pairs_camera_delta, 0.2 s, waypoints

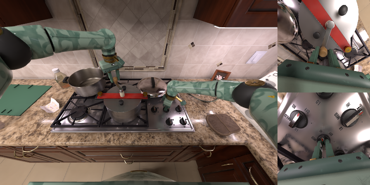R 203 114 681, -1 71 71, -51 61 -61, 13. L -142 -80 553, 0 70 71, -82 40 -40, 31. Base. Head 0 45. Camera 597, 0 -71 -71

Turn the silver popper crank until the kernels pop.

R: position x=+3 y=-1 z=+1 rotation rx=-0.1 ry=+0.3 rz=+0.1 grip=-13 | L: position x=-13 y=+8 z=-8 rotation rx=-0.5 ry=-9.2 rz=-9.2 | base forward=+0 left=+0 turn_left=+0.0
